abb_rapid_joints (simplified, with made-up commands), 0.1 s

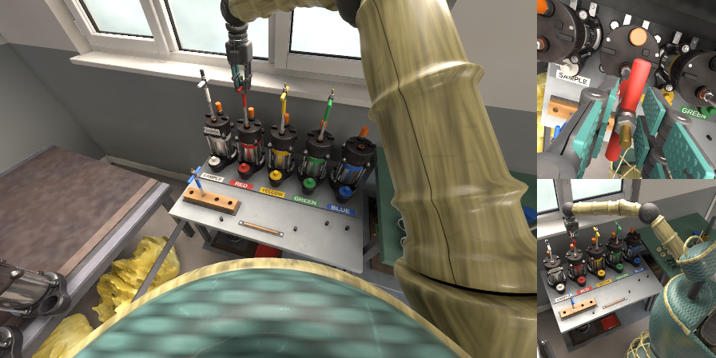R joints 126 -7 36 57 -26 -74 51, 899 127 472, 0 0 -100, -26 -97 0, 26. Torso joints 658. Base. Camera 127 2 821, 64 2 -77, 3 -100 0
MoveAbsJ [125.6,-7.3,36.2,56.6,-26.0,-74.3,50.6], v10, fine, tool0;
g_MoveTo 26.0;
Set_torso [657.7];
Set_base [0.0,0.0,0.0];

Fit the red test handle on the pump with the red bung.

MoveAbsJ [125.3,-7.4,36.4,56.2,-25.9,-74.8,50.0], v20, fine, tool0;
g_MoveTo 55.3;
Set_base [-0.1,0.0,0.0];
